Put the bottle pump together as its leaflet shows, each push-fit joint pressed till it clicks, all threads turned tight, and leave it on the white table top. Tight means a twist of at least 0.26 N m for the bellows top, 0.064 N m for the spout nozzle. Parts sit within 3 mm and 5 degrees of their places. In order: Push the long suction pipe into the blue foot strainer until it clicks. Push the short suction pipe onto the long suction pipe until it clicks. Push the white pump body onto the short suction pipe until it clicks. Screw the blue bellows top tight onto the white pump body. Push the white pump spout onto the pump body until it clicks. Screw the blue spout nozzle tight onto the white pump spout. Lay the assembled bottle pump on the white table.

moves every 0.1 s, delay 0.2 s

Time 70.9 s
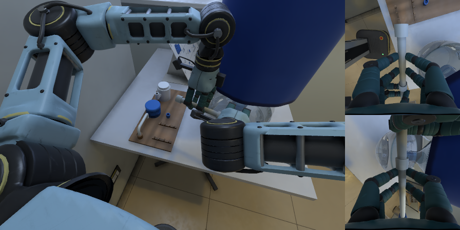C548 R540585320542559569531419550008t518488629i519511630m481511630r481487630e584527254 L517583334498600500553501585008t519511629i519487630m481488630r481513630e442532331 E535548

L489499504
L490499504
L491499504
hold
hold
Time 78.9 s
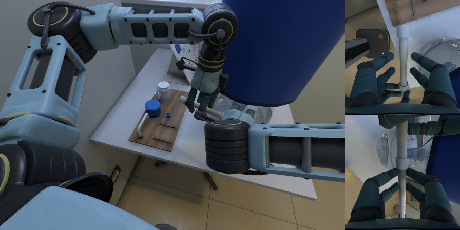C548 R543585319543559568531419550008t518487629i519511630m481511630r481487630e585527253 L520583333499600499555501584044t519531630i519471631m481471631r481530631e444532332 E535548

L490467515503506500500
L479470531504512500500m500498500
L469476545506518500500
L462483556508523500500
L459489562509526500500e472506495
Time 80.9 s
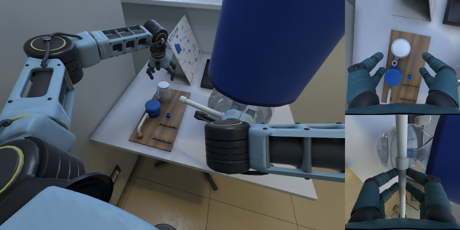C548 R543585319543559568531419550008t518487629i519511630m481511630r481487630e585527252 L485607407505594534599499487078t519548631i519453631m481453631r481547631e431547331 E535548

L500510499
L500504498501500500500
hold
hold
hold
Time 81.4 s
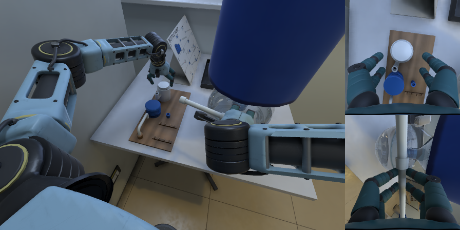C548 R543585319543559568531419550008t518487629i519511630m481511630r481487630e585527253 L485614409506593536599500484078t519548631i519453631m481453631r481547631e432550332 E535548

L501509503
L501518507500499500500
L502528511
L502532513501498500500
L502531512
L502528510
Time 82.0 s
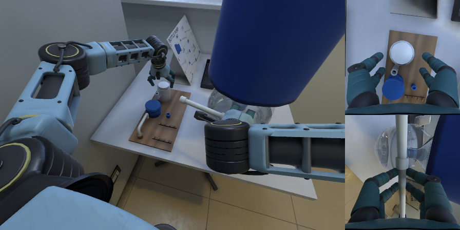C548 R543585319543559568531419550008t518487629i519511630m481511630r481487630e585527253 L485619411505593535599500484078t519548631i519453631m481453631r481547631e435552333 E535548

L501523508
L501519506
L501513504
hold
L500502500
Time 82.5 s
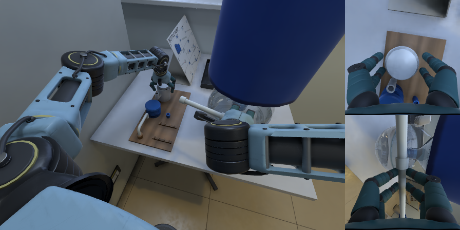C548 R543585319543559568531419550008t518487629i519511630m481511630r481487630e585527252 L486631415505593536599500486078t519548631i519453631m481453631r481547631e442557334 E535548

Ri501459466m501459466r501543465
Ri501459466m501459466r501543465
Ri501459466m501459466r501543465
Ri501459466m501459466r501543465
Ri501459466m501459466r501543465
Ri501459466m501459466r501543465 Lt500495500i500505500m500505500r500495500
Rt499529482i501459466m501459466r501543465 L500498498499500500500
Ri501459466m501459466r501543465 Lt500495500i500505500m500505500r500495500
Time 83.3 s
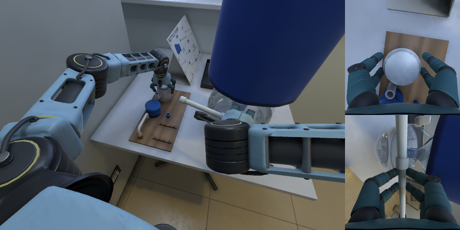C548 R543585319543559568531419550008t518487629i519511630m481511630r481487630e585527252 L486633416505593536599500486078t519548631i519453631m481453631r481547631e443559334 E535548

Ri501459466m501459466r501542465 Lt500495500i500505500m500505500r500495500
Rt500529482i501459466m501459466r501542465 Lt500495500i500505500m500505500r500495500
Ri501459466m501459466r501542465 Lt500495500i500505500m500505500r500495500
Ri501459466m501459466r501542465 Lt500495500i500505500m500501500r500495500
Ri501459466m501459466r501542465 L500498498t500495500i500505500r500501500
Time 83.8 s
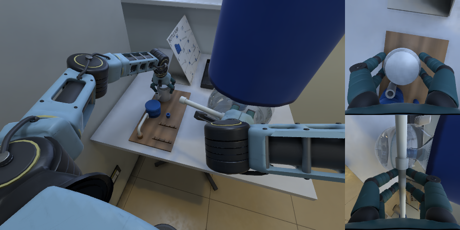C548 R543585319543559568531419550008t518487629i519511630m481511630r481488630e585527252 L486633416505593535599500486064t519540631i519460631m481459631r481540631e444559334 E535548

Ri501459466m501459466r501542465 Lt500499500i500502500m500502500r500498500
Ri501459466m501459466r501542465 Lt500487497i500522496m500524496r500478496
Ri501459466m501459466r501542466 Lt500473493i500541487m500543487r500457487
Lt500464487i500552475m500554476r500446476
L501495498t499466488i500550476
L501488498i500550476
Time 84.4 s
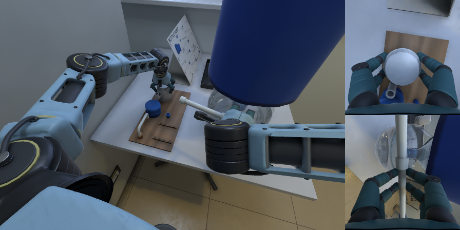C548 R543585319543559568531419550008t518487629i519511630m481511630r481487630e585527252 L486633416505593535599500486053t519534630i519465631m481462631r481538631e444559334 E535548

L500479498t499468489
L500471498
R499507496500501502500 L502461494499501499500
R498522494501502507500 L505451489497504498500
R497542490501503512500 L509442482495506497500
